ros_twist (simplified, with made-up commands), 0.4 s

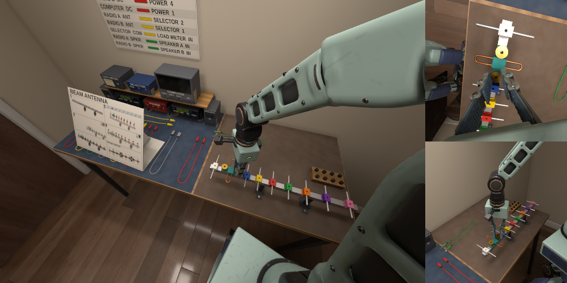R 287 257 130, 0 0 -100, 74 67 0, 22. Head 33 52. Camera -17 177 675, 52 34 -78, 55 -84 0

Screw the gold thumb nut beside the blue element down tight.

twist: {linear: {x: 0.000, y: 0.000, z: 0.000}, angular: {x: 0.00, y: 0.00, z: -0.01}}
gripper: {position: 0.037}
head: {pan: 0.00, tilt: 0.00}
